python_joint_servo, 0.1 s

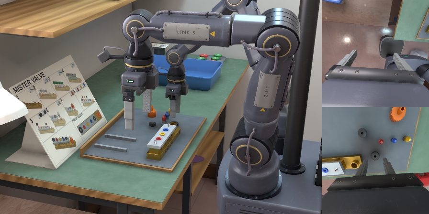R joints 7 27 -9 105 -22 45 0, 433 -322 874, 0 0 -100, 0 -100 0, 45. L joints -4 -7 -12 95 -21 90 -8, 327 361 1135, 0 0 -100, 0 -100 0, 110. Torso joints 493. Base. Camera -96 1501 1630, 29 -89 -36, -95 -31 2
right.servo_j([0.129, 0.473, -0.157, 1.839, -0.381, 0.779, 0.000])
right.gripper.move(0.045)
left.servo_j([-0.077, -0.131, -0.202, 1.652, -0.373, 1.573, -0.133])
left.gripper.move(0.110)
torso.move(0.493)
base.move(0.000, 0.000, 0.000)

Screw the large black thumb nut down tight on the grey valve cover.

right.servo_j([0.135, 0.503, -0.160, 1.840, -0.385, 0.747, 0.004])
